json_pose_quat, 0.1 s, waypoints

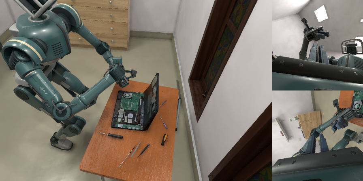R 448 1 406, -20 87 -45, 16 -42 -89, 14. L 449 23 312, 4 -55 84, -71 57 41, 9. Base. Camera 685 -828 1069, -11 70 -71, 98 20 5
{"right": {"position": [0.448, 0.001, 0.406], "rotation": [0.525, -0.841, -0.123, 0.044], "gripper": 0.014}, "left": {"position": [0.449, 0.023, 0.312], "rotation": [0.880, 0.271, -0.093, 0.377], "gripper": 0.009}, "base": [0.000, 0.000, 0.000]}

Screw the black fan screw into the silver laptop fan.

{"right": {"position": [0.468, -0.024, 0.403], "rotation": [0.672, -0.715, 0.117, 0.155]}, "left": {"position": [0.454, -0.013, 0.241], "rotation": [0.815, 0.523, -0.080, 0.236], "gripper": 0.000}}
